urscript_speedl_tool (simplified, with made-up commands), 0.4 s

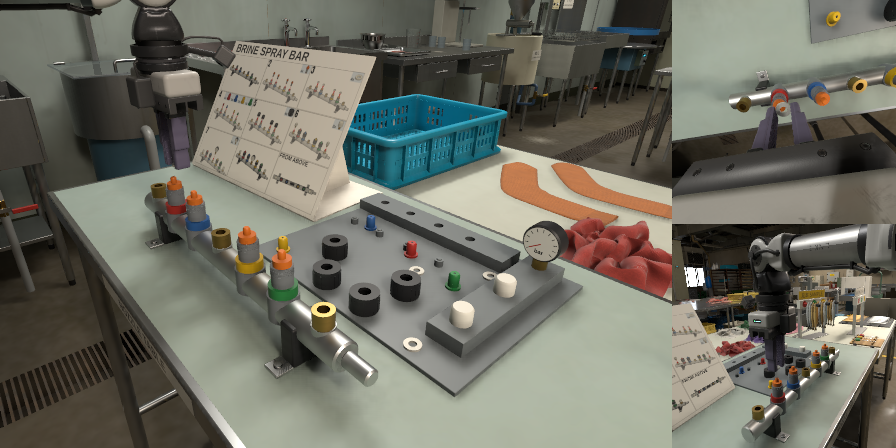R -226 203 616, 0 100 -1, 68 -1 -73, 20. Base. Camera 351, 0 45 89, 100 -1 0

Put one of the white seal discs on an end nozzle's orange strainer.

speedl(in_tool([-0.015, -0.015, 0.012, 0.00, 0.00, 0.00]), a=5)
rq_move(224)
set_base([0.000, 0.000, 0.000])
